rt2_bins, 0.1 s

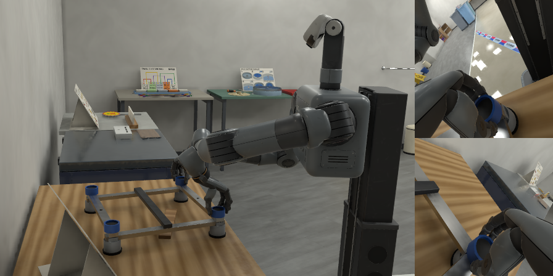R 533 -482 97, 1 0 -100, 72 -70 1, 43, tips 17 17 123, 26 76 125, 6 77 124, -15 70 121. L 378 -140 95, 0 -1 -100, 87 50 0, 43, tips 18 -17 123, 26 -78 125, 6 -76 124, -15 -71 121. Base. Camera 403 1437 712, 1 -98 -22, -100 -2 3

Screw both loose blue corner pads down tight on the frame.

0 128 127 128 129 130 115 178 128 128 128 128 128 128 128 128 128 128 128 128 128 128 128 128 127 115 181 128 128 128 128 128 128 128 128 128 128 128 128 128 128 128
